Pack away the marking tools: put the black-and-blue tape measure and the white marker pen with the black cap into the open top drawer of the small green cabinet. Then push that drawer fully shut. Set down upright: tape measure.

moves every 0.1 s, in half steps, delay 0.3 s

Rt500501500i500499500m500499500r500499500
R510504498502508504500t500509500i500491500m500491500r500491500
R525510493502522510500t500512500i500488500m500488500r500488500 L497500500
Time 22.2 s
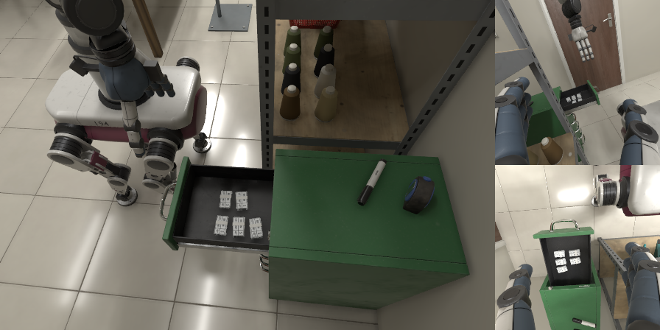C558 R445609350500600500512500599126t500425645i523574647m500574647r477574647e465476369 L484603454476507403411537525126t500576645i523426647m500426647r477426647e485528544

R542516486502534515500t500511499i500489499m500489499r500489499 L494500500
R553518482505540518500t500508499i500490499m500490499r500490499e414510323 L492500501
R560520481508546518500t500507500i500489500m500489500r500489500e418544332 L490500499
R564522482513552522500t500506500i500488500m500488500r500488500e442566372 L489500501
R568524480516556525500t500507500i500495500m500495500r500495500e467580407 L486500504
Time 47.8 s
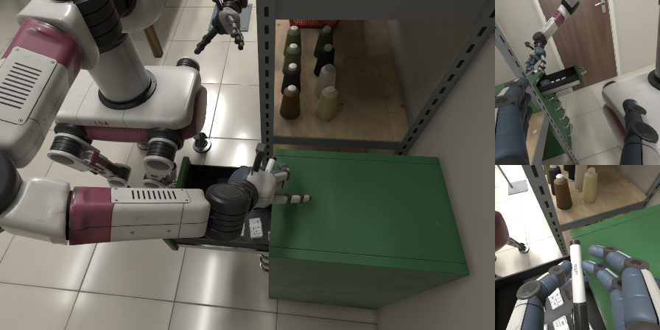C558 R496651339531567568592497462011t500484647i523524647m500513647r477603628e409574294 L469648456475507403411537525126t500576645i523426647m500426647r477426647e485589570

R428514498495490503500
R449510498496492502500
R474506499
hold
R500500500
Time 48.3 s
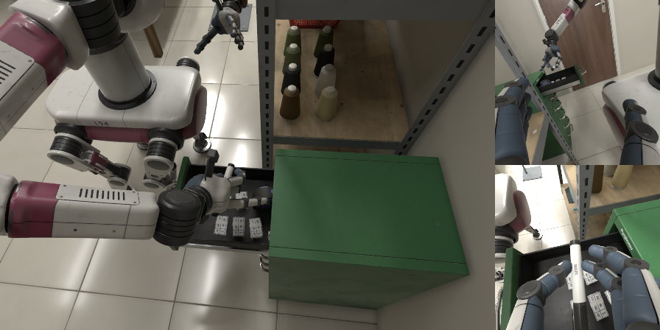C558 R475654338524570567595496470011t500484647i523524647m500513647r477603628e394571298 L469648456475507403411537525126t500576645i523426647m500426647r477426647e485589570

R500500500500500503500
hold
hold
R501518498
R501540498498500499500
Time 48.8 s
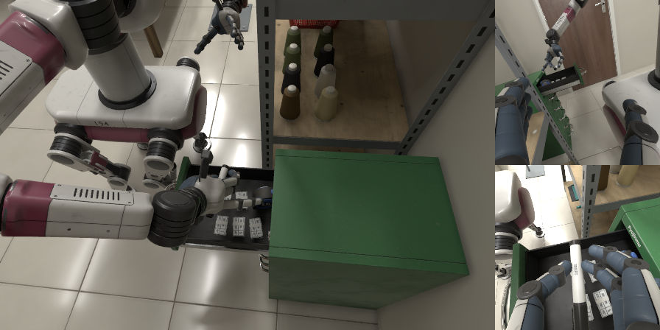C558 R474655338522571567596498471011t500484647i523524647m500513647r477603628e394571299 L469648456475507403411537525126t500576645i523426647m500426647r477426647e485589570

R501556498
R500564500
R501562498
R501558498
R500550497498500499500
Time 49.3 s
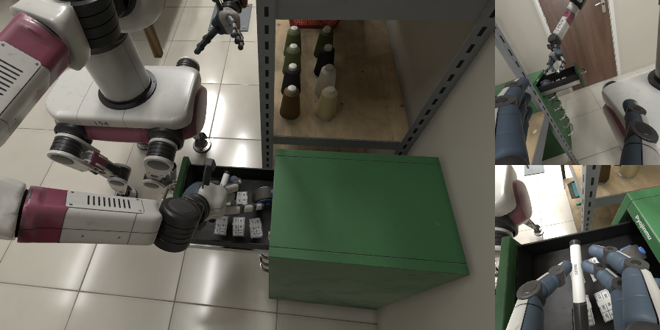C558 R474667338523571567596497471011t500484647i523524647m500513647r477603628e400573296 L469648456475507403411537525126t500576645i523426647m500426647r477426647e485589570

R498544499
R500534500
R500524500
R500512500
R500504500
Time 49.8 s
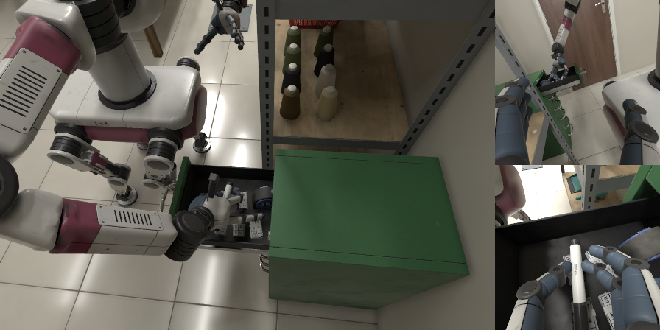C558 R474678338523571567596496471011t500484647i523524647m500513647r477603628e410575294 L469648456475507403411537525126t500576645i523426647m500426647r477426647e485589570

hold
hold
Rt500483499m500510500
Rt500486498m500509499
Rt500487497m500508498
Rt500492498m500507500
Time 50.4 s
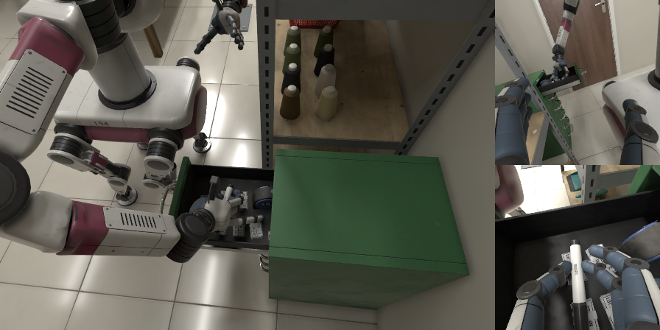C558 R474680338523571567596496471013t500482647i523524647m500513647r477603628e412576294 L469648456475507403411537525126t500576645i523426647m500426647r477426647e485589570

Rt500500499m500504501
Rt500504501m500502501
Rt500505501
Rt500504501
Rt500503500
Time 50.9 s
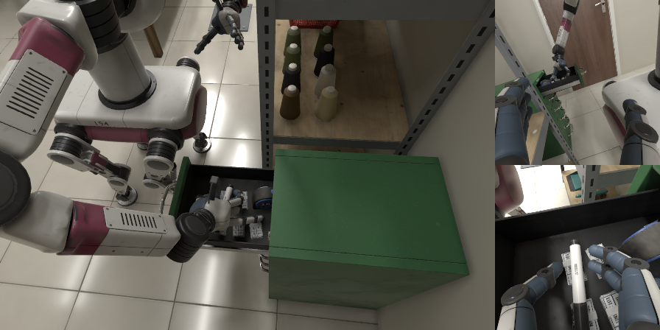C558 R474680338523571566596496471035t500471645i523524647m500523647r477603628e412576294 L469648456475507403411537525126t500576645i523426647m500426647r477426647e485589570

hold
hold
R500476500
R500452500
R492434501504500498500
R480428501511500496500
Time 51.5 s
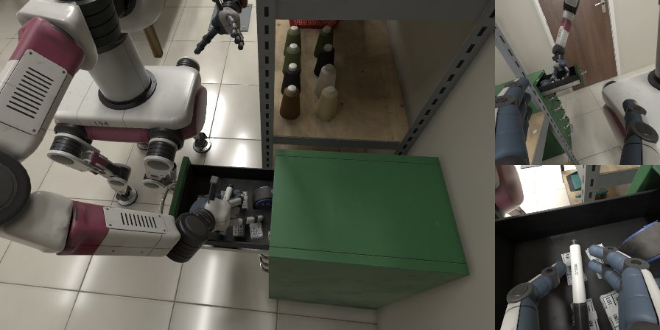C558 R474679338523571566596497471031t500475645i523524647m500523647r477603628e410575294 L469648456475507403411537525126t500576645i523426647m500426647r477426647e485589570

R458430503521502494500
R437438505529508491500
R418458505526520491500
R412476503517532493500
R414490504510536498500
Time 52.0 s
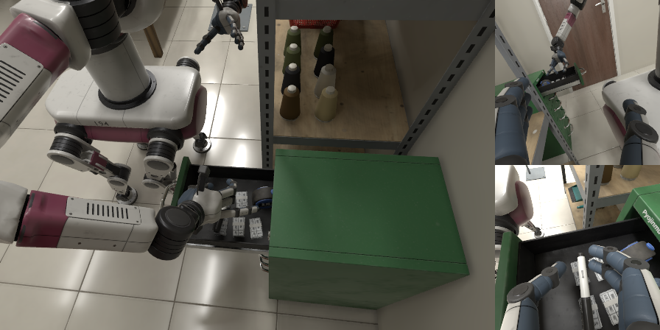C558 R466660338528561574595497468030t500475645i523524647m500523647r477603628e390572300 L469648456475507403411537525126t500576645i523426647m500426647r477426647e485589570

R418500502506538500500
R421504502503538500500
R421502502503538500500
R422502504503540500500e441468576
R421502502503540500500e459458565
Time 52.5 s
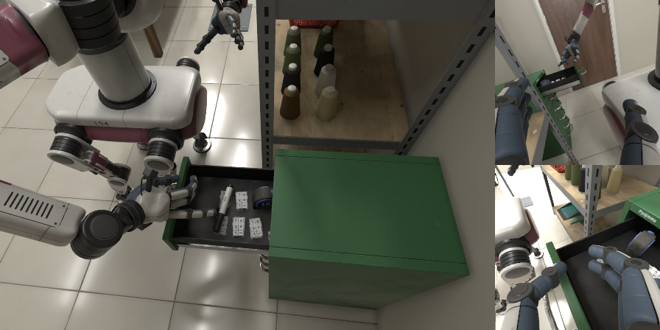C558 R446657338550554567581497442030t500475645i523524647m500523647r477603628e363567319 L469648456475507403411537525126t500576645i523426647m500426647r477426647e485589570

R422502501503538500500e468458557
R424506502502536501500e483458541
R428522503500534506500e496466520
R439542502498530511500e503484500
R472562502494512516500e519508463
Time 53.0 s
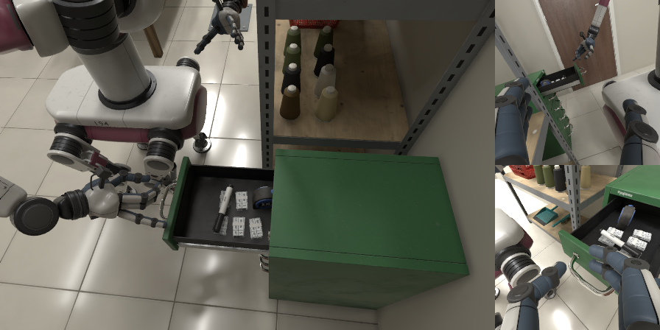C558 R426658338572552546555499416030t500475645i523524647m500523647r477603628e352557336 L469648456475507403411537525126t500576645i523426647m500426647r477426647e485589570

R505572504491494519500e538524432
R521566503493486517500e541528432
R520548502494486513500e532524451
R510526501495492509500
hold
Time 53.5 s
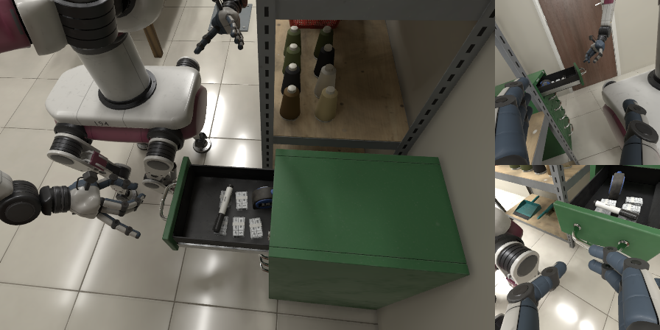C558 R418672339570563535544500410030t500475645i523524647m500523647r477603628e357560327 L469648456475507403411537525126t500576645i523426647m500426647r477426647e485589570

R502500501
hold
R503500500
R516500506
R535500512501500498500
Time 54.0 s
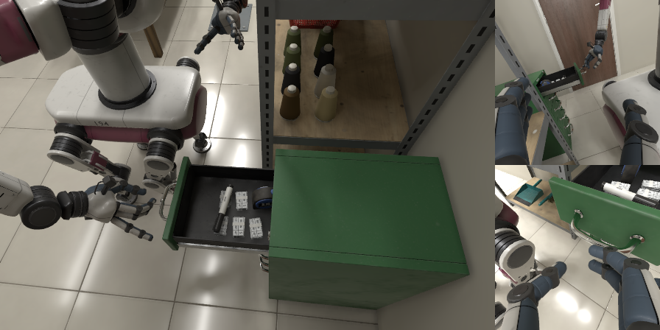C558 R420677339565567536548500413030t500475645i523524647m500523647r477603628e360562324 L469648456476507403411537525126t500576645i523426647m500426647r477426647e485589570

R550500510
R563500505
R578498499501500498500
R588498494m500503501
R590498491501500496500m500504501
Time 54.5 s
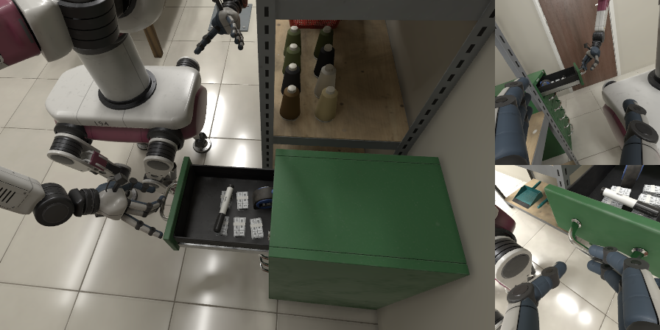C558 R429677340565567536548500412028t500475645i523524647m500521646r477603628e362564321 L469648456475507403411537525126t500576645i523426647m500426647r477426647e485589570

R590498491
R589498490m500504501
R590498489500498497500m500504500
R590498489501498496500m500503500
R590498489
